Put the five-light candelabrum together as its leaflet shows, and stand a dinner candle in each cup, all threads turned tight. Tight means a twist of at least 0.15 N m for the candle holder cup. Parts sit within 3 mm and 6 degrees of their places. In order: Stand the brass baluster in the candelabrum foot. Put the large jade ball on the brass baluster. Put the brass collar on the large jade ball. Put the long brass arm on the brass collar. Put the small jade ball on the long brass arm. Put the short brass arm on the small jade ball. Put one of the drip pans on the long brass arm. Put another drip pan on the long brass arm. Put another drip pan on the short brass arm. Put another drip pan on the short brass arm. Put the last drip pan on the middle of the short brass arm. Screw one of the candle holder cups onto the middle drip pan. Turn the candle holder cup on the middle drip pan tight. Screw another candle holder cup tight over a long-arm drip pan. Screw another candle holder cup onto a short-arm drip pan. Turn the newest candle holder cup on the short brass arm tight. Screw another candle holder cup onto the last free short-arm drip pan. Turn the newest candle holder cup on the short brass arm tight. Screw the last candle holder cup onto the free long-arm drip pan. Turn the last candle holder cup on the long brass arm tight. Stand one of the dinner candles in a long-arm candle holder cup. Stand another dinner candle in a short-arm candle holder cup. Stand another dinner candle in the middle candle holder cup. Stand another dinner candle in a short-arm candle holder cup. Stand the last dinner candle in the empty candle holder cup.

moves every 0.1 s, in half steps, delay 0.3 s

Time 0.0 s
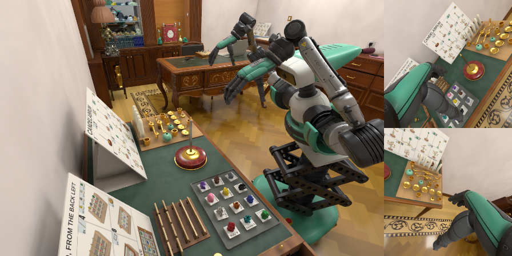C532 R542562508501600500400501502096t515488623i521606624m504606625r487607622l472604602e604565564 L544564398500600500600500498096t515512623i521394624m504394625r487393622l472396602e605569341

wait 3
R500502500e504496504 L500502500e504496496
Re507492504 Le506492494
Re510486507 Le511486495
Re510488507 Le511486495
Re513484507 Le513484493
Re513482507 Le514482492
R500502500e514478509 Le517478492
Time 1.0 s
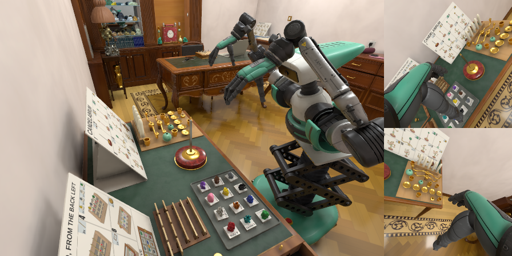C532 R542562508501600500400501502096t515488623i521606624m504606625r487607622l472604602e606563565 L544564398500600500600500498096t515512623i521394624m504394625r487393622l472396602e607566340

Re517474509 L500500500e519474490
Re518472510 L500502500e519474490
Re518470510 Le520472492
Re520470509 Le521470490
Re520468509 Le520466492
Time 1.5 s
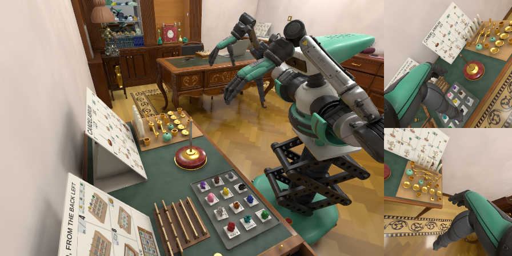C532 R542563508501600500400501502096t515488623i521606624m504606625r487607622l472604602e609557567 L544564398500600500600500498096t515512623i521394624m504394625r487393622l472396602e611560338

Re520466509 Le523464492
Re521464507 Le523462492
Re518466507 Le519466493
Re520464506 Le519464493
R500500500e520464506 Le518462496
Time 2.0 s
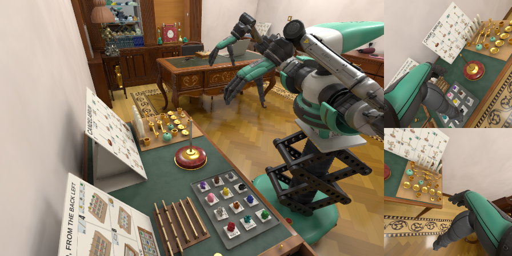C532 R542563508501600500400501502096t515488623i521606624m504606625r487607622l472604602e614549569 L544564398500600500600500498096t515512623i521394624m504394625r487393622l472396602e617552336

Re515468505 Le516466496
R503500500e513468504 Le514466497
Re515464505 Le516462496
Re515460505 Le516460496
Re514460503 Le514460497
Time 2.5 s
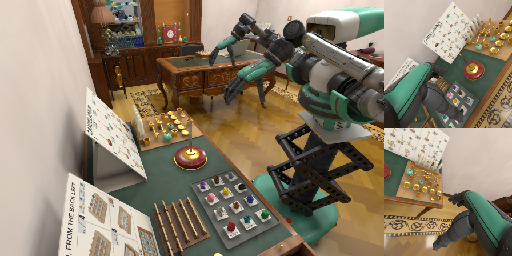C532 R542563508501600500400501502096t515488623i521606624m504606625r487607622l472604602e618540570 L544564398500600500600500498096t515512623i521394624m504394625r487393622l472396602e621543334

Re513460502 Le513460499
Re513462502 L500500500e513460499
Re510466502 Le510464499
R501498499e510466502 Le508464500
Re508466500 Le508464500
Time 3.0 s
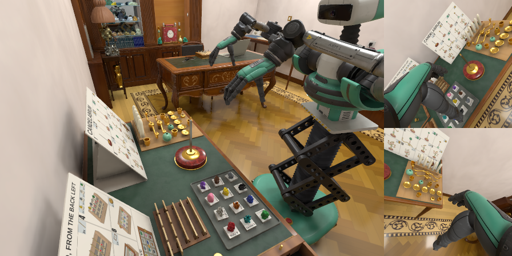C532 R542563508501600500400501502096t515488623i521606624m504606625r487607622l472604602e622530571 L544564398500600500600500498096t515512623i521394624m504394625r487393622l472396602e625533334

R501500499500498500500e507470502 Le506470500
Re507468502 Le506466500
Re508462500 Le506460500
R501498501e506462500 L501498501e504460501
Re504468499 Le504466501
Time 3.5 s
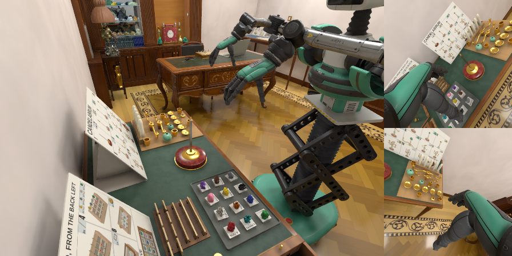C532 R542563508501600500400501501096t515488623i521606624m504606625r487607622l472604602e624521571 L544564398500600500600500498096t515512623i521394624m504394625r487393622l472396602e627524334

Re503472500 Le503472500
Re501478499 Le501478501
Re503478500 L499496499e503478500
Le503482500
Re501486499 L500496500499500501500e500484500
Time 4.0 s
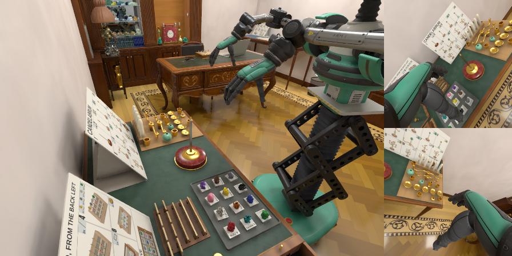C532 R542562508501600500400501502096t515488623i521606624m504606625r487607622l472604602e625513570 L544564398500600501600500498096t515512623i521394624m504394625r487393622l472396602e628515334

R501498499 Le500490500
hold
L501498499
hold
L500496500
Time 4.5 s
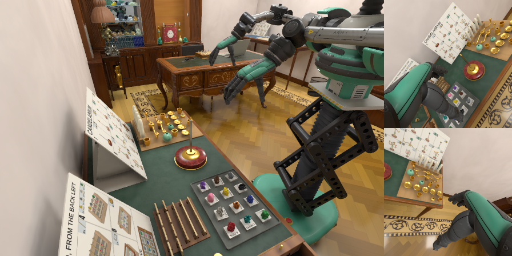C532 R542562508501600500400500502096t515488623i521606624m504606625r487607622l472604602e625510570 L544564398500600500600500498096t515512623i521394624m504394625r487393622l472396602e628512334

hold
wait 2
B501500502
B506500506
B512499513
R497500500499500499500 B519499520
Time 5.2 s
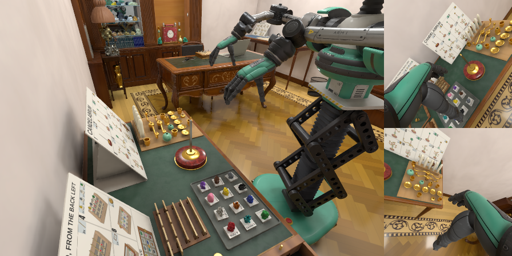C532 R542563508501600500400501502096t515488623i521606624m504606625r487607622l472604602e624510570 L544564398500600500600500498096t515512623i521394624m504394625r487393622l472396602e628512334

B525499527
B530499533
B535498538
B538498542
B541499544
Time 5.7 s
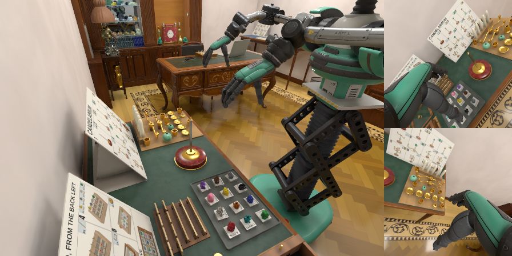C532 R528562499501600500400501494096t515488623i521606624m504606625r487607622l472604602e606510567 L539564389500600500600500506096t515512623i521394624m504394625r487393622l472396602e627512332

B542499546
B543499547
B542499547
B541499544
B538498541
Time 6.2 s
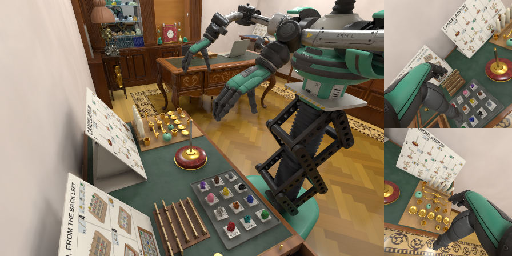C532 R502563476501600500402501478096t515488623i521606624m504606625r487607622l472604602e568510556 L530564370500600500598500521096t515512623i521394624m504394625r487393622l472396602e626512327

B534498537
B529499533
B524499527
B519499520
B512499513
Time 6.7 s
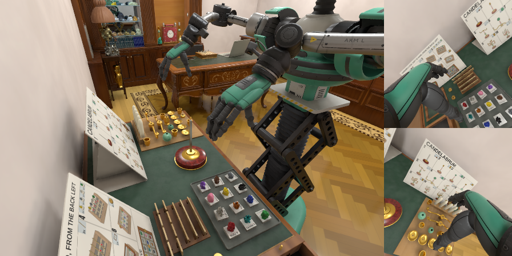C532 R481563453501600500406501465096t515488623i521606624m504606625r487607622l472604602e536510541 L524564352500600500594500535096t515512623i521394624m504394625r487393622l472396602e625512323

B506500506
hold
hold
hold
hold
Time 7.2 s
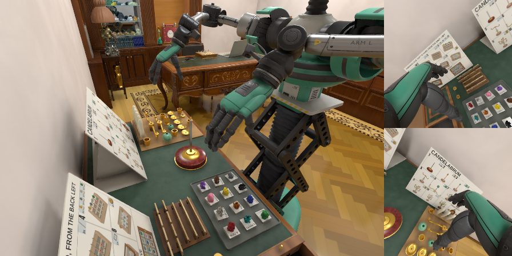C532 R476563445501600500408501461096t515488623i521606624m504606625r487607622l472604602e527510536 L523564346500600500592500539096t515512623i521394624m504394625r487393622l472396602e625512322

hold
hold
hold
hold
hold
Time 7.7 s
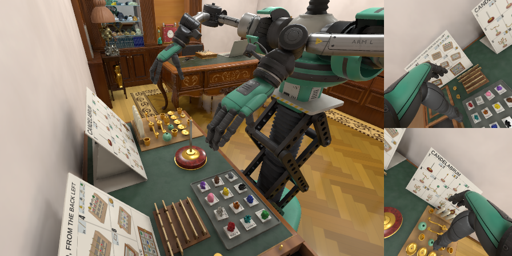C532 R476563445501600500408501461096t515488623i521606624m504606625r487607622l472604602e527510536 L523564346500600500592500539096t515512623i521394624m504394625r487393622l472396602e625512322

Rr500499500
Ri501500500m501500500r500482501l500495503
Ri502500500r501452490l503467506
Ri502500500m502500500r502438461l507440489
Rr502457450l507444460
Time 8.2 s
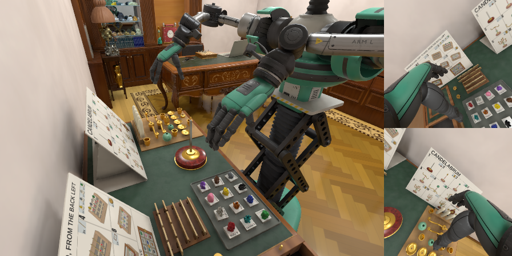C532 R476562445501600500408501461096t515488623i521606624m504606625r487602622l472603603e527510536 L523564346500600500592500539096t515512623i521394624m504394625r487393622l472396602e625512322

Rl502472455
Rr501498481
Rl501500492
Rr500500495l501500496
R503500497499500499500r500500498l501500498
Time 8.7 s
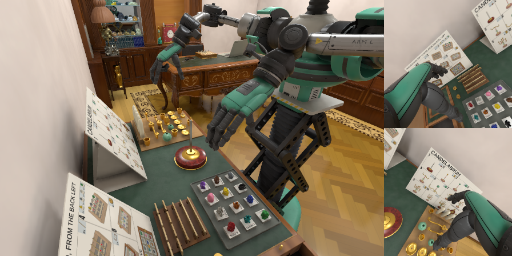C532 R476562445501600500408501461096t515488623i523606624m506606625r490540571l478539564e527510536 L523564346500600500592500539096t515512623i521394624m504394625r487393622l472396602e625512322

R507502490492502494500l500501497
R516506482485506487500l500500499
R525508471475512480500l500500499
R535508458465516470500
R542504448457522461500
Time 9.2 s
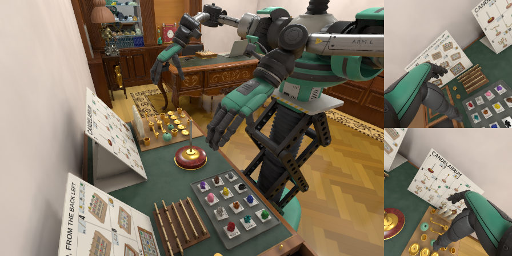C532 R478563443505600495407503462096t515488623i523606624m506606625r490540566l479539560e527511536 L523564346500600500592500539096t515512623i521394624m504394625r487393622l472396602e625512322

R545498443450526451500e497528503
R548490437444532442500e497534506
R546478436439540431500e501538507
R542462437435546421500e503540509
R531446443432552410500e504540507
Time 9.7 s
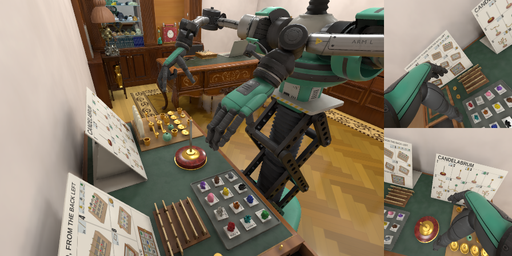C532 R489563428533582454406525477096t515488623i523606624m506606625r490540566l479539560e526516537 L523564346500600500592500539096t515512623i521394624m504394625r487393622l472396602e625512322

R514438451432556398500e506542509
R492428463431560388500e510540513
R469428482430562379500e513542513
R445432503430564370500e518542519
R422444526429564363500e519542517
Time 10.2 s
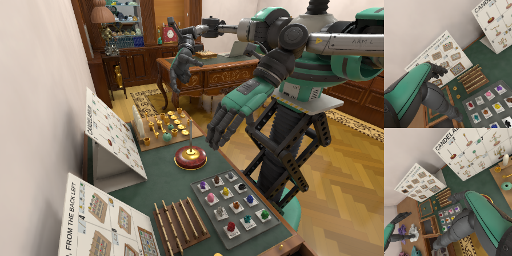C532 R495547412536507407442580483096t515488623i523606624m506606625r490540566l479539560e527526539 L523564346500600500592500539096t515512623i521394624m504394625r487393622l472396602e625512322

R404464545428562359500e522540520
R394488566426562354500e524536519
R391514583425562353500
R395540596422562353500
R405566606419562359500
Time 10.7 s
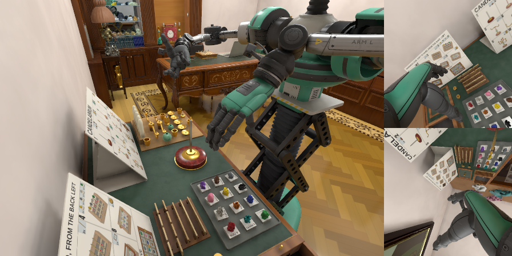C532 R472533420450454427527572436096t515488623i523606624m506606625r490540566l479539560e532536544 L523564346500600500592500539096t515512623i521394624m504394625r487393622l472396602e625512322

R422584612419562364500e532524525
R443600614419564370500
R461604610419568378500
R483610603421570387500
R500606598427570395500e527506519
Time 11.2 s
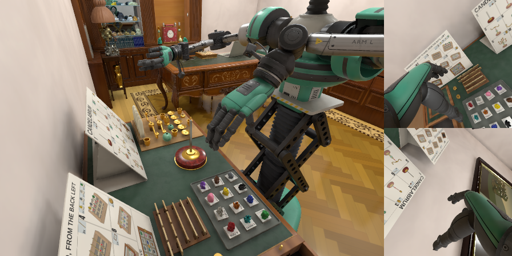C532 R448553449405526483509473404096t515488623i523606624m506606625r490540566l479539560e540541550 L523564346500600500592500539096t515512623i521394624m504394625r487393622l472396602e625512322

R515600588434570405500e525504517
R528594578441570413500e522504515
R536582569448568423500e521502513
R540572559455566430500e517498512
R542560552461560440500e515496510
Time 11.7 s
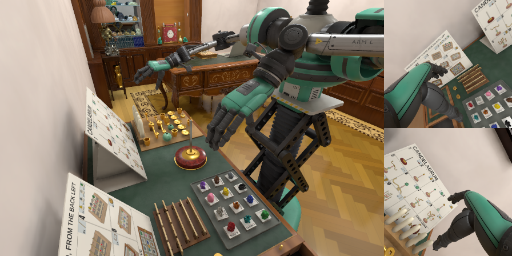C532 R451581473454588490423455455096t515488623i523606624m506606625r490540566l479539560e546542554 L523564346500600500592500539096t515512623i521394624m504394625r487393622l472396602e625512322

R542550543470554449500
R539542535477548456500
R533532526481540463500
R526524522486532471500e506500503
R521518516492522480500e506504503
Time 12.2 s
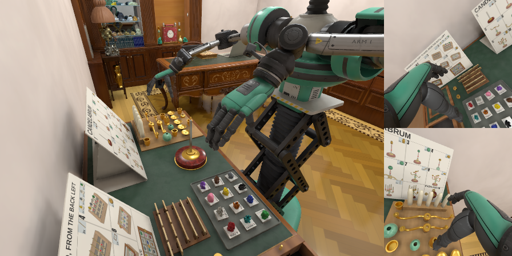C532 R463597485493595471401496511096t515488623i523606624m506606625r490540566l479539560e550541557 L523564346500600500592500539096t515512623i521394624m504394625r487393622l472396602e625512322

R514510509496514487500
R507504504
R501498501499502499500
hold
hold
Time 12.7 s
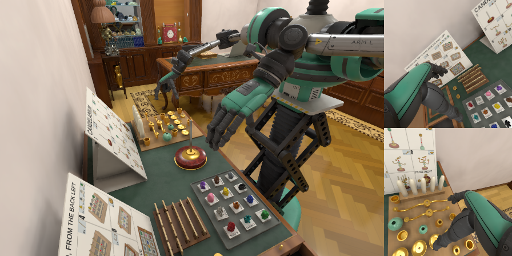C532 R467601488502593464405514529096t515488623i523606624m506606625r490540566l479539560e551541558 L523564346500600500592500539096t515512623i521394624m504394625r487393622l472396602e625512322

R497510500t500501500i500497501m500499500 L520500483
R496520499t500506501i500490501m500493500 L542502465
R494532497501498499500t500512501i500486501m500488500 L563502445
R496536496t500514501i501488500m500488500 L576502435
R496546499t500511500i501489500m500488500 L582502429
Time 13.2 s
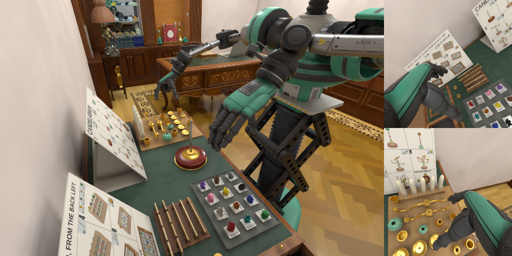C532 R467603488503593463405514529096t515489623i523601625m506604625r490540566l479539560e551542557 L527564343500600500592500539096t515512623i521394624m504394625r487393622l472396602e630514321

R496552499t500509500i500489500m500488500 L583502431
R497554500t500511500i500489500m500488500 L582502429
R497550500t500506500i500496500m500494500 L582502429
R499542501t500504500i500497500m500495500 L580504431
R500534500t500503500m500496500 L576502435e562540535
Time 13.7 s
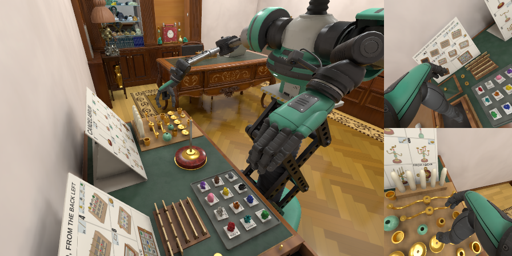C532 R466615488504593464405515528059t515508624i524581626m506584625r490540566l479539560e551551554 L546565325499600500592501539096t515512623i521394624m504394625r487393622l472396602e655525325

R500524500t500504500 L560502450
R500516500i500498500 L540500467
Rt501511499i499494499m500495499r500501498l500500498 L520502483500500497500
Rt500502500i500499500m500499500r500501500l501500500
Rt500499500i500502500m500501500
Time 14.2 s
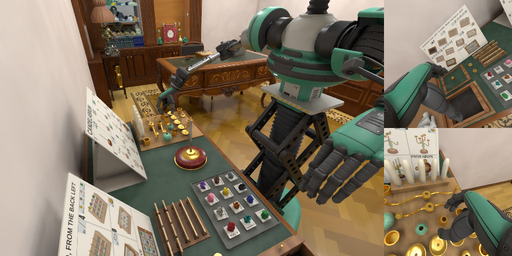C532 R466623488503593464405514528048t515515624i524578626m506578625r490540566l479539560e552556552 L563565311499600500592501539096t515512623i521394624m504394625r487393622l472396602e669533332

Rr500500501l500500501
R500502500 L500500500
R499522499
R499546499
R499556499
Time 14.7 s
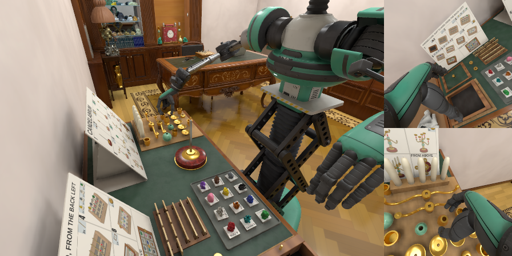C532 R466624488503593464405514528046t515516624i524578625m506578625r490541566l479539560e552556552 L564565310500600500592500539096t515512623i521394624m504394625r487393622l472396602e669533333

R499548501
R500528500
hold
R500500500
hold
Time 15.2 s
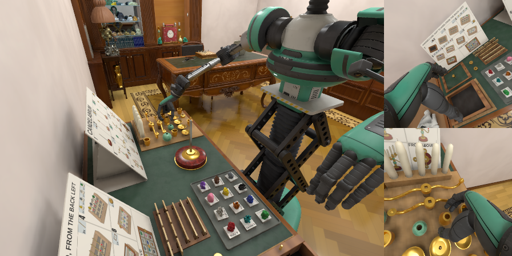C532 R465634488504593464405515528046t515516624i524578625m506578625r490541566l478539560e553562548 L564565310500600500592500539096t515512623i521394624m504394625r487393622l472396602e669533333

Rt500503500i500497500m500497500
Rt500509500i500492500m500492500
Rt500512500i500488500m500488500
Rt500502500i500497500m500498500
Rt501511498i500495499m500496499r500500498l500500499
Rt502527491i499489496m500488495r500500497l501500497
Rt504541481i498480493m499480491r500500497
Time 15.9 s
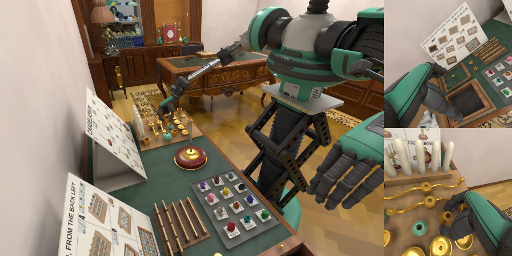C532 R465635488503593464405514528030t515524625i524569626m506569626r490541566l478539560e553563548 L564565310500600500592500539096t515512623i521394624m504394625r487393622l472396602e669533333

Rt504540481i497480493m499479490r500500497l501501497
R500496500t505540481i497478493m499477490r500500497
R503474497r500500497l500500498
R507450490t504537483i497479493m500478491r500500497l500500498
R519434465t503530488i497484495m501482493l500500498
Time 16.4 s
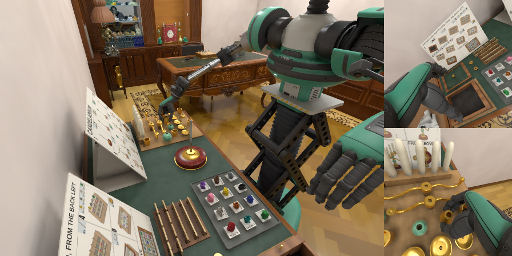C532 R465635488503593464405514528025t515529623i524568625m505570625r490540562l479540556e553563548 L564565310500600500592500539096t515512623i521394624m504394625r487393622l472396602e669533333

R536432437t502525491i498487496m501485495r500501497l500501498
R545430420t502526490i499486495l500501498
R547432416500500500500t503528489i499485495m499483493r500501498l500501498
R547434416e483518477
R548434415r499501499l500501499e478522468
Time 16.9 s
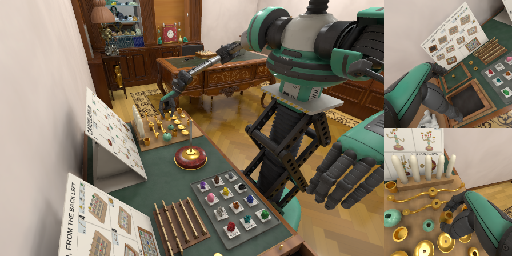C532 R471622479503593464405514528026t515528624i523568625m506569625r490541558l479541553e552560549 L564565310500600500592500539096t515512623i521394624m504394625r487393622l472396602e669533333

R548434417e475526460
R548434417t503529489i497484495r499501499e473532449
R548436417e470532440
R548436415e466530430
R548434415e462526420
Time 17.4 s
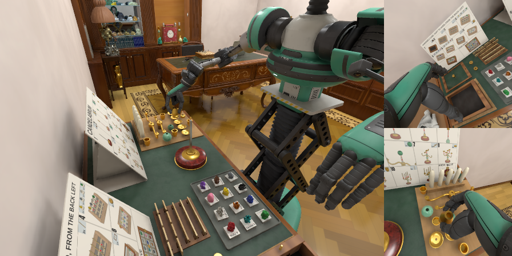C532 R483605457503593464405514529025t516528624i524567625m506569625r490542556l478542551e547566541 L564565310500600500592500539096t515512623i521394624m504394625r487393622l472396602e669533333

R547434416t503530488m500482493r500501500e461522413
R547436419e461516407
R544438422500502500500e463510407
R535452438
R525466457
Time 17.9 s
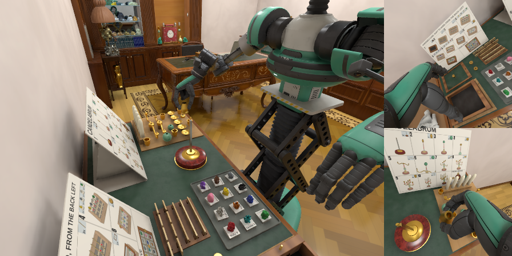C532 R495589436503593464405514528025t516528624i523567625m506569625r490543556l478542551e537573520 L564565310500600500592500539096t515512623i521394624m504394625r487393622l472396602e669533333

R513482479
R504492493499498499500
hold
R500500503
R499500499
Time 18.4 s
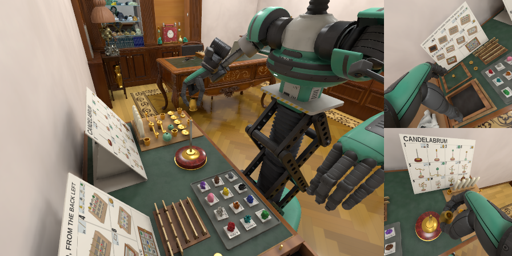C532 R502580424503593464406514529025t516528624i523567625m506569625r490543556l478542551e533573508 L564565310500600500592500539096t515512623i521394624m504394625r487393622l472396602e669533333

R495502480
R492504460
R490506452501500499500
R489508457
R493512473
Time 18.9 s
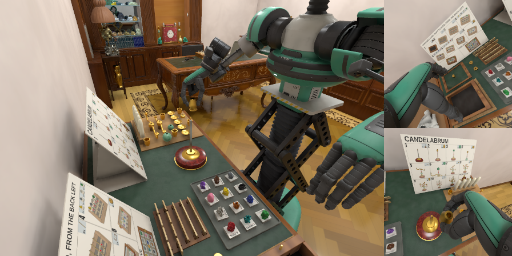C532 R501580421504593464405515529025t516528624i523567625m506569625r490543556l478542551e533573504 L564565310500600500592500539096t515512623i521394624m504394625r487393622l472396602e669533333

R497516489
R500518500
R501516501
R500510500t502530489
R500504500
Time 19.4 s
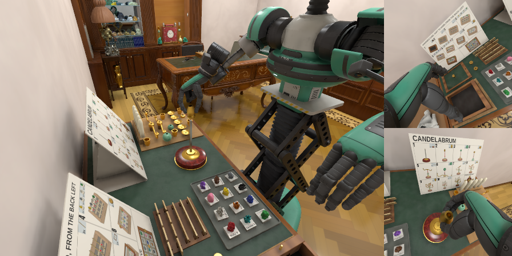C532 R499584414505593465406516529025t516528624i523567625m506569625r490543556l478542551e533574499 L564565310500600500592500539096t515512623i521394624m504394625r487393622l472396602e669533333

hold
hold
hold
hold
R500510500t503529489i499486496m500483493
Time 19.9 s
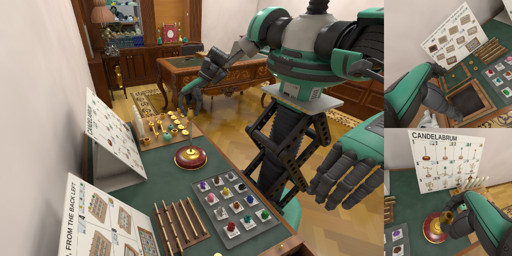C532 R499586414505593465405516529026t515527624i523567625m506569625r490543556l478542551e533574500 L564565310500600500592500539096t515512623i521394624m504394625r487393622l472396602e669533333

R500524500
R499548501e511510517
R501568501e515514521
R503584500e522518523
R503588500e525520520
R501592501e525518517
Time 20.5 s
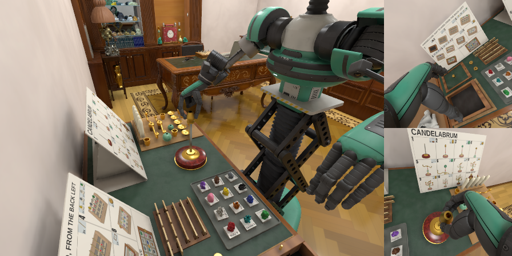C532 R499593414504593465406515529026t515527624i524567625m507569625r490543556l478542551e535576503 L564565310500600500592500539096t515512623i521394624m504394625r487393622l472396602e669533333

R501592501e524518513
R503586500e522516509
R503578500e520514506
R501558499t503528490m498484494
R501536501
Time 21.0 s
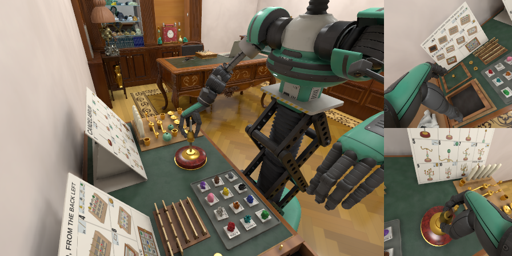C532 R499616414505594465405515529026t515527624i525567625m507569625r490543556l478542551e541581507 L564565310500600500592500539096t515512623i521394624m504394625r487393622l472396602e669533333

R501516501
hold
hold
R500500500
Rt502522493i498490497m500488495
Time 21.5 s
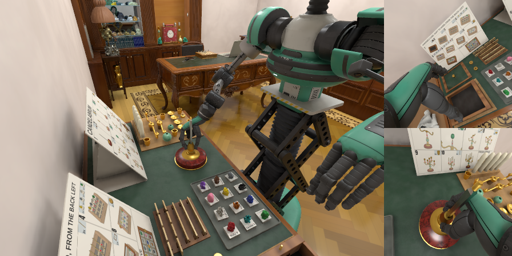C532 R499627414504593465405515529026t515527624i524567625m505569625r490543556l478542551e543582507 L564565310500600500592500539096t515512623i521394624m504394625r487393622l472396602e669533333

Rt501508498i499496499m500496499
Rt500499500i500501500m500501500
R499498501t500499500m500502500
R499496501t500499500i500502500m500502500
R500494503t500499500i500503500m500502500
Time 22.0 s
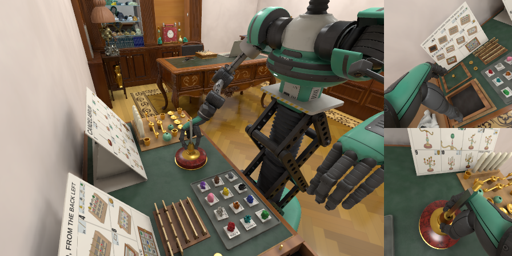C532 R499627414504593465405515529028t515525624i524567625m505569625r490543556l478542551e543582507 L564565310500600500592500539096t515512623i521394624m504394625r487393622l472396602e669533333

R499490504t500494499i500506500m500505500r500499501l500499501
R498474510t500488499i500511500m500510500r500500503l500500503
R494456520t500487500i500512500m501512500r500498506l500499504
R478452538499502504500m501507500r500499503l501498506
R458458554496504507500t500497501r500497504
